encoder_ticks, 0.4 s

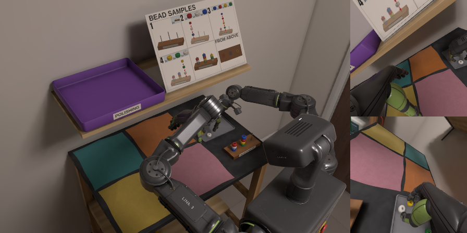R joints 91 56 -97 75 119 -56 -48, 561 -299 47, 0 0 -100, 54 84 0, 20, tips 15 22 125, 15 71 126, 6 43 73, -10 40 66, -22 39 59. L joints 104 7 -78 90 -113 99 -101, 488 -62 234, 0 0 -100, -100 0 0, 96, tips 15 12 123, 21 -106 124, 4 -106 125, -13 -107 122, -28 -104 102. Torso joints 317. Base. Camera -127 656 1119, 53 -55 -65, -71 -70 2
3082,2684,940,2904,3403,1409,1502,20,15,22,125,15,71,126,6,43,73,-10,40,66,-22,39,59,3233,2125,1166,3077,763,3175,903,96,15,12,123,21,-106,124,4,-106,125,-13,-107,122,-28,-104,102,317,0,0,2048

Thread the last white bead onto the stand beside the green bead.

3079,2685,940,2904,3402,1412,1502,19,15,22,125,15,71,126,6,43,73,-10,40,66,-22,39,59,3233,2125,1166,3077,763,3174,903,96,15,12,123,21,-106,124,4,-106,125,-13,-107,122,-28,-104,102,317,0,0,2048
